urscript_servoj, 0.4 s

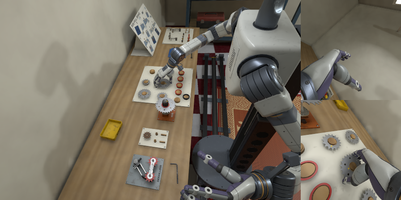R joints 21 53 -49 113 35 -54 26, 465 -207 15, -5 -1 -100, 90 44 -5, 91, tips 15 5 125, 22 111 121, 4 111 122, -13 110 120, -28 104 102. L joints -44 13 81 135 114 -22 29, 257 538 448, 95 -30 14, -24 -91 -35, 96, tips 15 12 123, 21 -106 124, 4 -106 125, -13 -107 122, -28 -104 102. Torso joints 778. Base. Camera 287 715 890, 21 -64 -74, -97 -21 -9
servoj([0.3621, 0.9201, -0.8476, 1.9740, 0.6196, -0.9426, 0.4616]) # right
rq_move(13) # right
set_thumb([0.015, 0.005, 0.125]) # right
set_index([0.022, 0.111, 0.121]) # right
set_middle([0.004, 0.111, 0.122]) # right
set_ring([-0.013, 0.110, 0.120]) # right
set_little([-0.028, 0.104, 0.102]) # right
servoj([-0.7657, 0.2214, 1.4132, 2.3517, 1.9894, -0.3879, 0.5126]) # left
rq_move(0) # left
set_thumb([0.015, 0.012, 0.123]) # left
set_index([0.021, -0.106, 0.124]) # left
set_middle([0.004, -0.106, 0.125]) # left
set_ring([-0.013, -0.107, 0.122]) # left
set_little([-0.028, -0.104, 0.102]) # left
set_torso([0.778])
set_base([0.000, 0.000, 0.0000])

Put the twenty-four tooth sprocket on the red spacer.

servoj([0.3697, 0.9184, -0.8468, 1.9747, 0.6257, -0.9515, 0.4593]) # right
rq_move(53) # right
set_thumb([0.016, 0.025, 0.125]) # right
set_index([0.021, 0.097, 0.126]) # right
set_middle([0.004, 0.106, 0.123]) # right
set_ring([-0.013, 0.109, 0.120]) # right
set_base([0.000, 0.000, 0.0001])
